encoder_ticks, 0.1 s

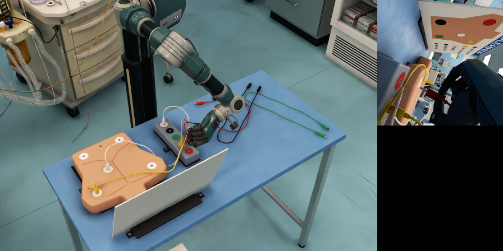R joints 98 18 -147 81 -99 107 -98, 481 -313 116, -70 -63 -35, 67 -74 0, 1, tips 18 35 107, 18 57 107, 7 45 62, -10 43 55, -22 43 50. Torso joints 765. Base. Camera 1288 -1212 1340, -48 54 -69, 76 66 -1
3160,2248,378,2970,918,3267,934,1,18,35,107,18,57,107,7,45,62,-10,43,55,-22,43,50,765,0,0,2048

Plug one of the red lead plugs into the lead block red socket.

3150,2241,377,2956,920,3268,921,0,18,46,101,21,46,100,7,45,62,-11,44,54,-22,43,50,765,0,0,2048
